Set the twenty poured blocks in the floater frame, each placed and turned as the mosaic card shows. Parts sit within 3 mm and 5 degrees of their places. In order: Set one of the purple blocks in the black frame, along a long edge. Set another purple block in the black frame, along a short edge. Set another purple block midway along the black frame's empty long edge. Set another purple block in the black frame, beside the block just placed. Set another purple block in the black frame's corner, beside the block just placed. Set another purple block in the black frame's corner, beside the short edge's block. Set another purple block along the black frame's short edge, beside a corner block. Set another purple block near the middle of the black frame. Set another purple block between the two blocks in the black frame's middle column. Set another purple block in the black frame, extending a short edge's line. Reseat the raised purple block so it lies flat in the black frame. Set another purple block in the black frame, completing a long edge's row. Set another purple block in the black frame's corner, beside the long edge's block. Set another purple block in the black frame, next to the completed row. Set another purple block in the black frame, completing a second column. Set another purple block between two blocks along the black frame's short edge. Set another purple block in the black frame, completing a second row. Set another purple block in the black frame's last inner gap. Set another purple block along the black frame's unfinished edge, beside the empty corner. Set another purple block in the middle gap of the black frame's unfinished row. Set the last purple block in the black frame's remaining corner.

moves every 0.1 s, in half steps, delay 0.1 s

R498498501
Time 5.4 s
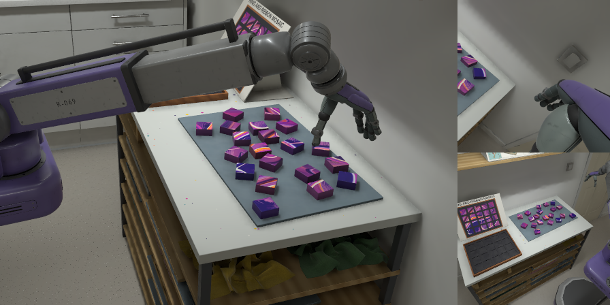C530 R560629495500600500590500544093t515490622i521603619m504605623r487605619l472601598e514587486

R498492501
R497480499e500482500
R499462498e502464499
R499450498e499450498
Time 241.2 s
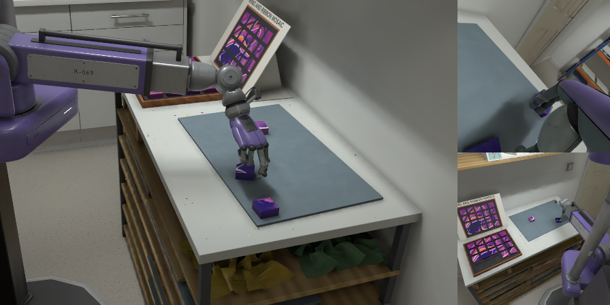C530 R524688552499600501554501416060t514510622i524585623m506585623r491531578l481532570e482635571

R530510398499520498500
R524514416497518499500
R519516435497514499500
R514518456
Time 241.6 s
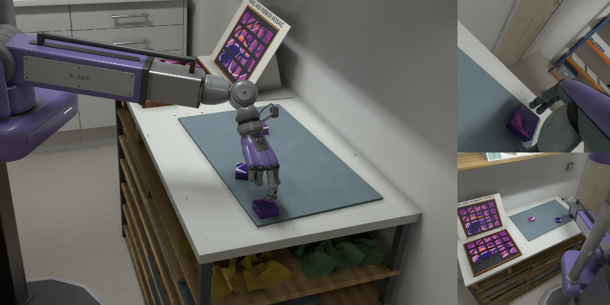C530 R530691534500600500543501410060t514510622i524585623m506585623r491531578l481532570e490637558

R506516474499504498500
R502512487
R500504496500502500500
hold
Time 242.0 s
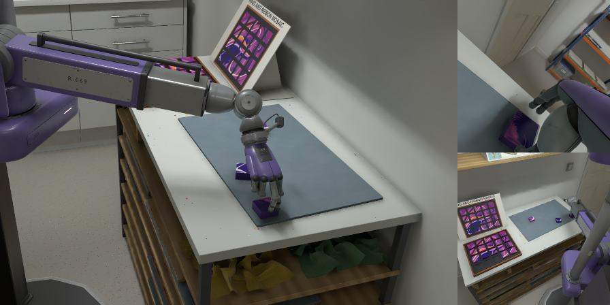C530 R531694531500600500541500409060t514510622i524585623m506585623r491531578l481532570e491640556

hold
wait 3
R496498500
hold
R496498500
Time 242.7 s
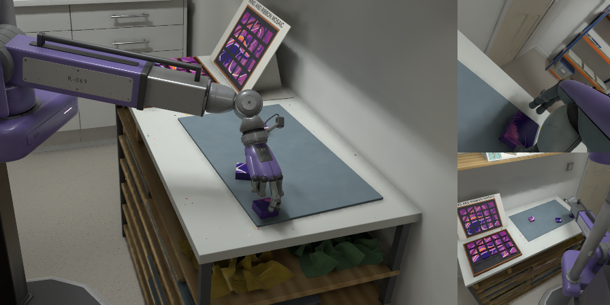C530 R531693531500600500541500409060t514510622i524585623m506585623r491531578l481532570e491640556

hold
hold
R499520498t501504500i499498500m500496500
R499540498t501505500i499496500m500495500
R499534498m500495500
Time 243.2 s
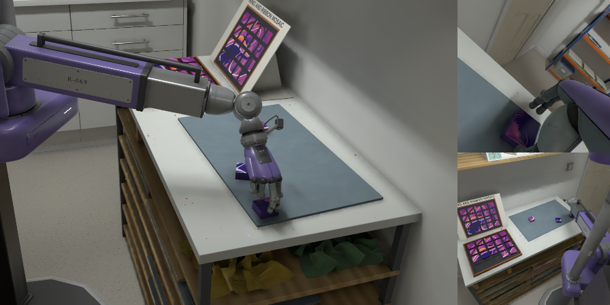C530 R531697531500600500541500409055t515513622i524583623m506582623r491531578l481532570e491643556

Ri500496500m500495500
Ri500497500m500495500
Rt500502500i500497500m500494500
Rt500498500i500497500m500499500
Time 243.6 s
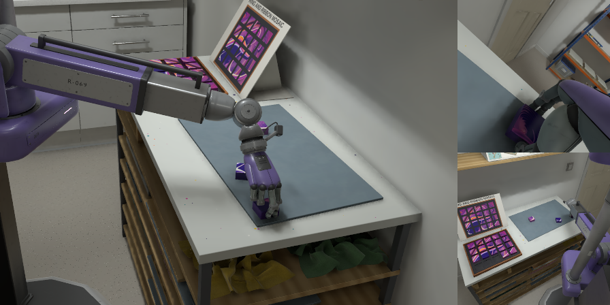C530 R531699531500600500541500409049t515514622i523579623m506577623r491531578l481532570e491644556

Ri500496500
Ri500495500
Ri500494500
Rt500506499i500497500m500497499l501500500
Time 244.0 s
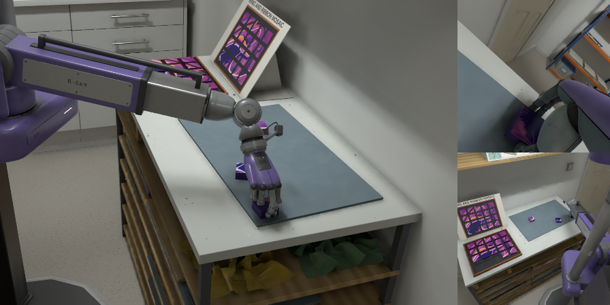C530 R531699531500600500541500409049t515512622i524575623m506577623r491531578l481532570e491644556

Rt501516497i500494499m500492498r500499497l501500498
Rt502524495i499490498m500488497r500499496l502499496
R497492499t502525494i499488498r500499496
R498482501i499486498m499487497r500499496l502500496
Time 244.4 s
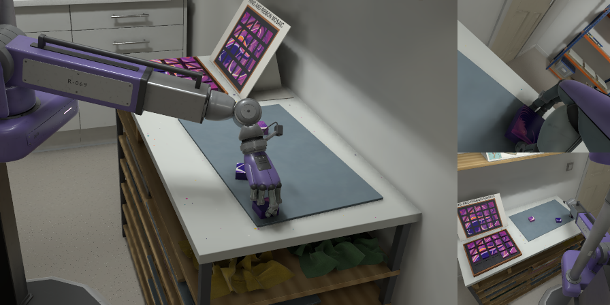C530 R531699531500600500541500409045t515515622i524575623m507575623r491530575l482531567e491644556

R498462501r500499496l502500496
R499442498r500499496
R499446498i498487498r500499496l501499496
R497468499r500499496l500499496
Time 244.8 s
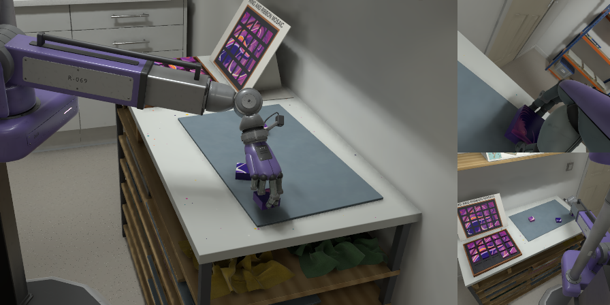C530 R531690531500600500541500409045t515515622i524575623m506575623r492529571l484531562e491636556

R497490499
Rr500499496l500500497
Rr500500496
R498498501500498500500
R497492515500492500500r500500497l501501499
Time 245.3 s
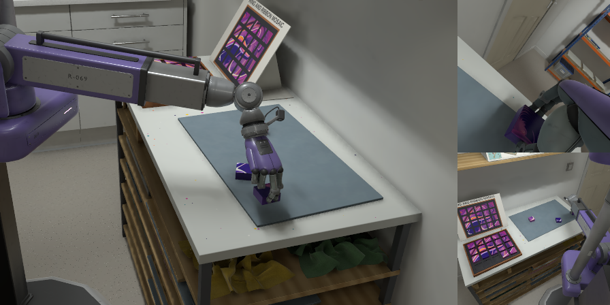C530 R531689531500600500541500409045t515515622i523575623m506575623r492528567l483530557e491636556

R492484534500486500500
R488484564500474500500r500500497
R484486591500462500500
R480490612500454500500
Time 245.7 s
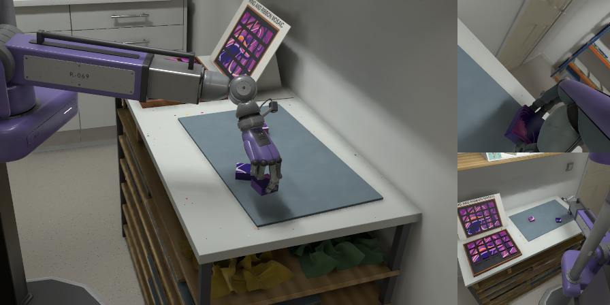C530 R529686543500600500556500417045t515515622i523575623m506575623r492528565l483531556e485634564

R477492618502452499500
R473496625502450499500
R471498626502448499500
R470498627502448499500
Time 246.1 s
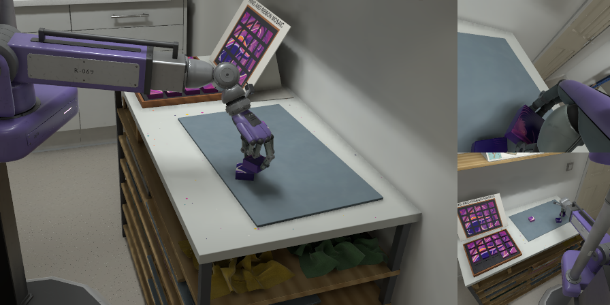C530 R524685568500600499581499441045t515515622i523575623m506575623r492528565l483531556e474633578

R468498628503450501500
R465498630503450501500
R462500629503450501500
R458498631503448501500
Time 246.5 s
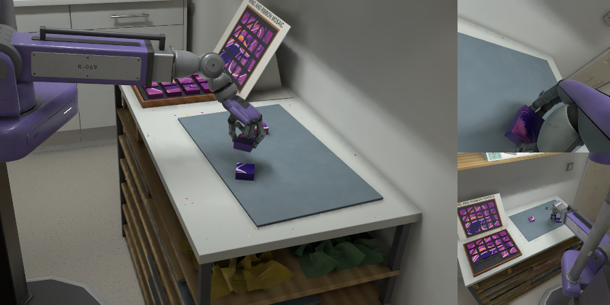C530 R517685595500600499596500473045t515515622i523575623m506575623r492528565l483531556e465633592

R456498630503450501500
R451498630503450501500
R449500631503448501500
R446498629503448501500
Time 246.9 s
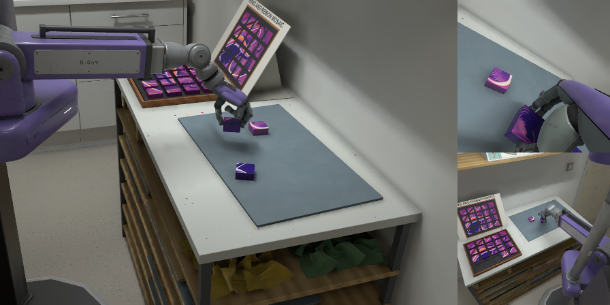C530 R508685621500600499600500508045t515515622i523575623m506575623r492528565l483531556e457633605

R442498631503448501500
R439498625503450501500t500524494
R436498627503450501500
R435498626503450501500
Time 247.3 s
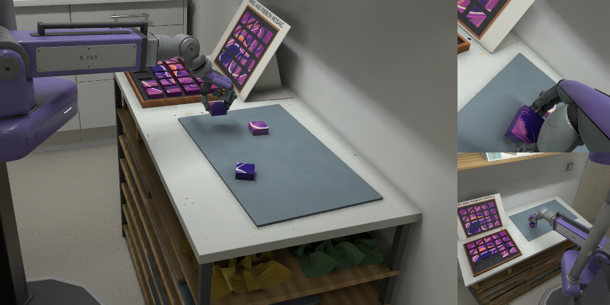C530 R495685647500600499591500542045t514515622i523575623m506575623r492528565l483531556e450632619

R431500623503448501500
R428500622503448501500
R426498619504450503500
R424498615502450503500
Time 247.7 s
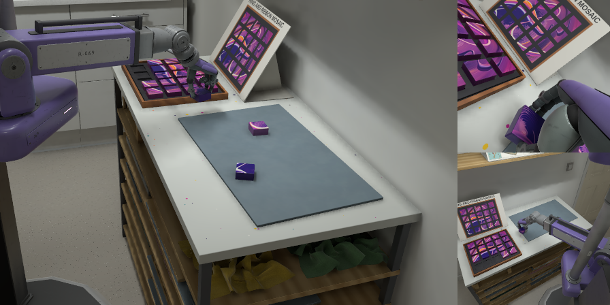C530 R481685672501600499571500571045t514515622i523575623m506575623r492528565l483531556e445633633

R422498614501448502500
R420498611503448501500
R417498610503448501500t503524494
R416498608502450503500
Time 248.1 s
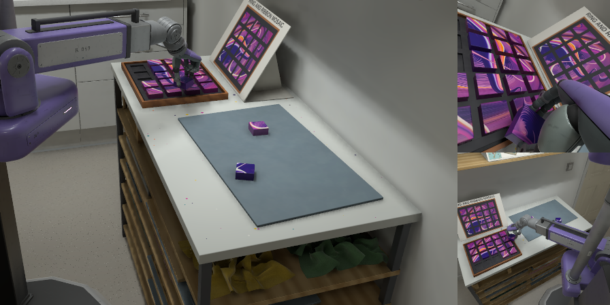C530 R465686695501600499542500591045t514515622i523575623m506575623r492528565l483531556e440633649

R415498607501450502500
R415498602503448501500
R415498598503448501500
R416500595502450503500
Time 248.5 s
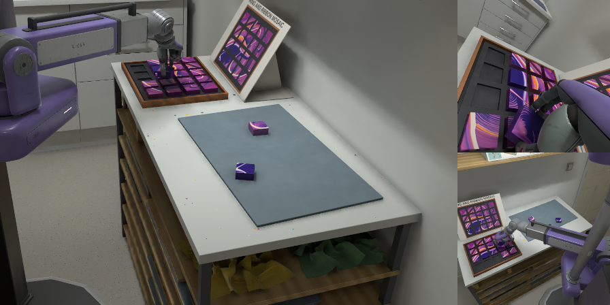C530 R448686716501600499507501600045t515515622i523575623m506575623r492528565l483531556e435633666

R419502589502452503500
R426506580501456502500
R437510567501462502500
R450514551501470502500
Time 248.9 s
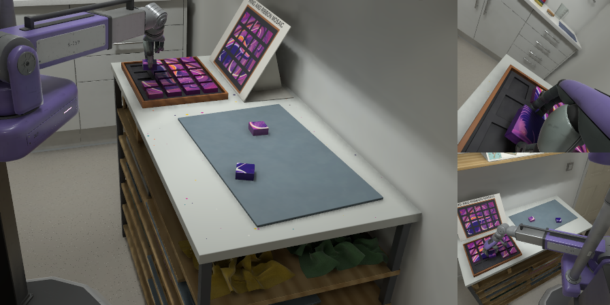C530 R432687732501600499477501597045t515515622i523575623m506575623r492528565l483531556e430634683

R461516538501476502500
R478516522501486502500
R488514511501492502500
hold
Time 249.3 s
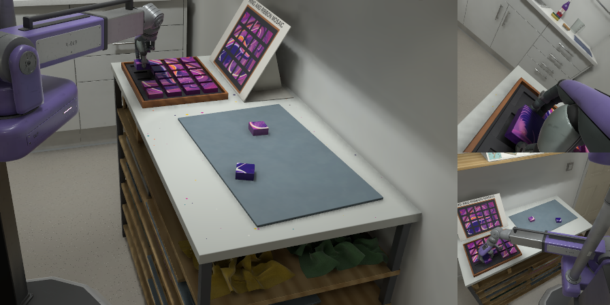C530 R427691738500600500465501594045t515515622i523575623m506575623r492528565l483531556e429637690

hold
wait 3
R502498499
hold
hold
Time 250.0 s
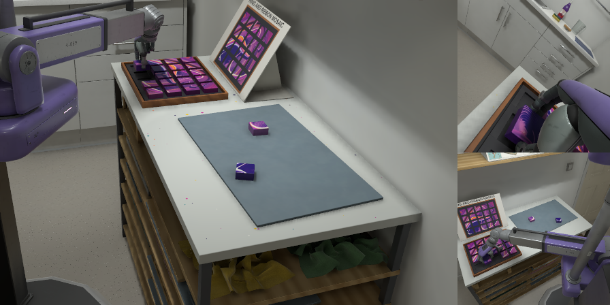C530 R427691738500600500465500594045t515515622i523575623m506575623r492528565l483531556e429638690

R501498497
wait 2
R501508497
R499520498
R499524498
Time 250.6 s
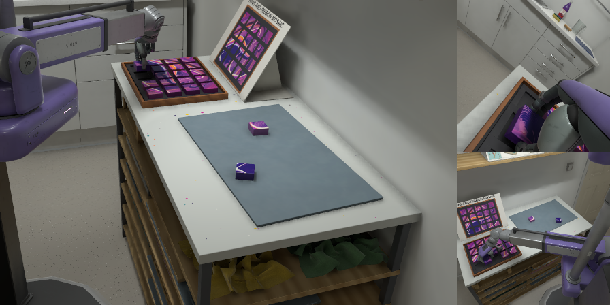C530 R427693738500600500465500594045t515515622i523575623m506575623r492528565l483531556e429640690

R499520498
R501516497
R501512497
hold
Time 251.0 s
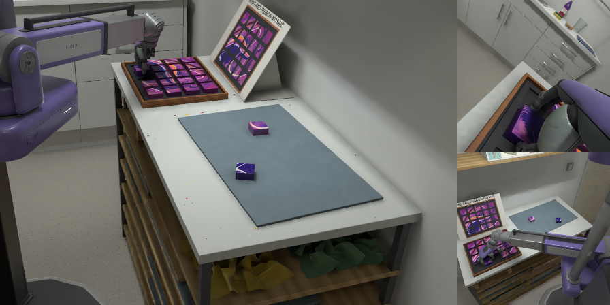C530 R427697738500600500465500594045t515515622i523575623m506575623r492528565l483531556e429643690

hold
hold
R502502499t500512498i499493499m500493498r500500499
R502506499t501500500i500501500m500499500r500500501
Rt500499500m500501500r499500500
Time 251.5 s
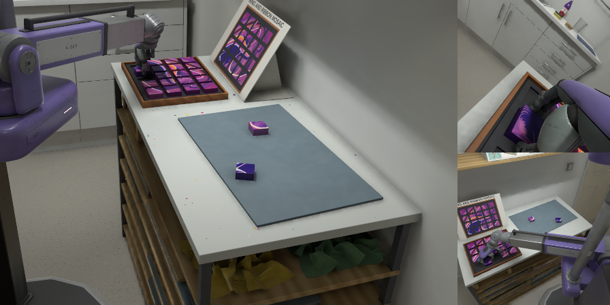C530 R427698738500600500465500594045t515515622i523575623m506575623r492528565l483531556e429644690

Rm500501500r500500499
Rt499499500i500501500m500501500r500500499
Rm500501500
R501492497t499495500i500505500m500505500r500500501l500500501
R501484497t499493499i500508500m500508500r500500503l499500502
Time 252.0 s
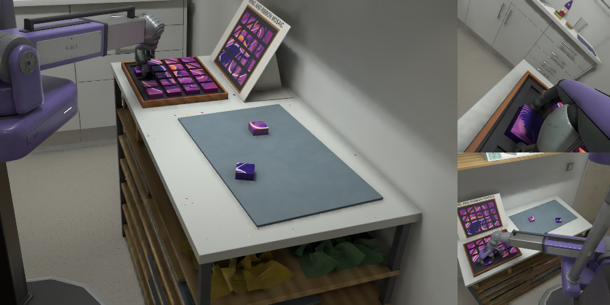C530 R427698738500600500465500594050t515513622i523577623m506577623r492528565l484531556e429644690

R499472498t500496500r499502506l499500507
R503462496t500500499r499502506l499501510
R512462484t500502500r499502508l500501508
R529468470t500502500r500501506l500500503
